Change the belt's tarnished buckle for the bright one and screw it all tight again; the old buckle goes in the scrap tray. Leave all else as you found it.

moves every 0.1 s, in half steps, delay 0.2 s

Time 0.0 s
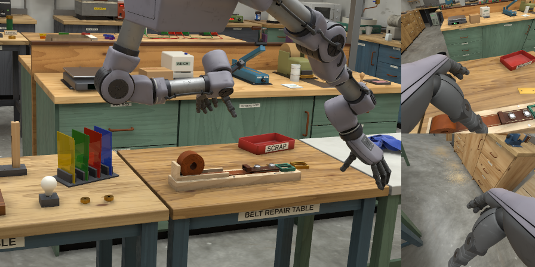C516 R627641677499594534592515463096t515488623i526605624m505606625r484606622l460602603e573540613 L525612732541587527554500416096t515512623i526395624m505394625r484394622l460398603e449582657

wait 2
R503502496500502498500
R507506493501504496500
R512510488503504492500
R518512481504506491500
R523514476504508489500
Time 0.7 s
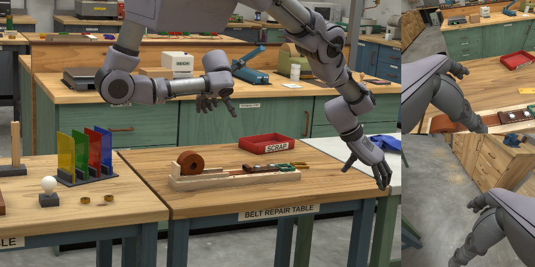C516 R628642676501594535591513461096t515488623i526605624m505606625r484606622l460602603e573541613 L525612732541587527554500416096t515512623i526395624m505394625r484394622l460398603e449582657

R527518472505510485500
R530520467508512481500
R531522461510512479500
R534520457512512478500
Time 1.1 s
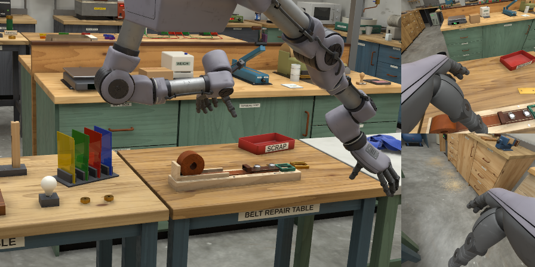C516 R633645671512592538590506456096t515488623i526605624m505606625r484606622l460602603e572545611 L525612732541587527554500416096t515512623i526395624m505394625r484394622l460398603e449582657

R533522451513512476500
R534520447513512474500
R531520443515510474500e471552470
R527516440517508473500e473544471
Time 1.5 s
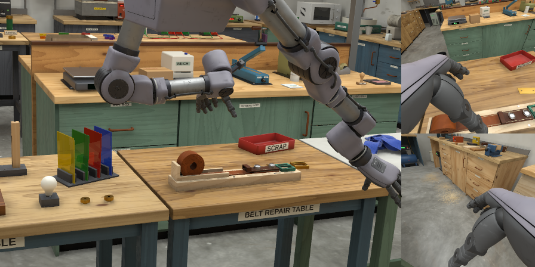C516 R641649662529585544586496449096t515488623i526605624m505606625r484606622l460602603e569552607 L525612732541587527554500416096t515512623i526395624m505394625r484394622l460398603e449582657

R524512437519504473500e469546468
R516512434519502475500e460552462
R511510431519498475500e455552457
R504508432520496477500e453552457
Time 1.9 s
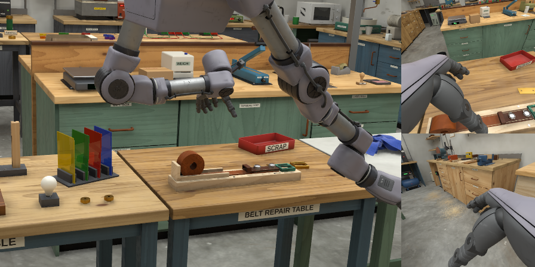C516 R647652650546572552582488445096t515488623i526605624m505606625r484606622l460602603e563562600 L525612732541587527554500416096t515512623i526395624m505394625r484394622l460398603e449582657

R494506432520492481500e449548454
R486504430519490485500
R478502433516488489500
R471502434514486492500
